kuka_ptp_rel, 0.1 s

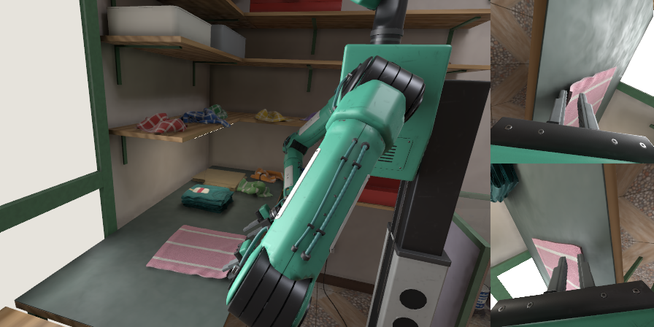R joints 43 30 -114 110 -21 -80 27, 410 -82 834, 76 9 -64, -64 5 -76, 17. L joints 25 43 -95 114 -30 -73 19, 392 163 832, 77 -3 -64, 64 11 76, 19. Torso joints 822. Base. Camera 145 827 1387, 30 -91 -28, -95 -32 5

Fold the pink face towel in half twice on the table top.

R: PTP_REL {A1 0.00, A2 0.49, A3 0.11, A4 1.47, A5 0.68, A6 -0.46, A7 -0.46}
R: GRIP(22.3)
L: PTP_REL {A1 0.07, A2 0.61, A3 -0.16, A4 1.53, A5 1.02, A6 -0.48, A7 -1.19}
L: GRIP(22.9)
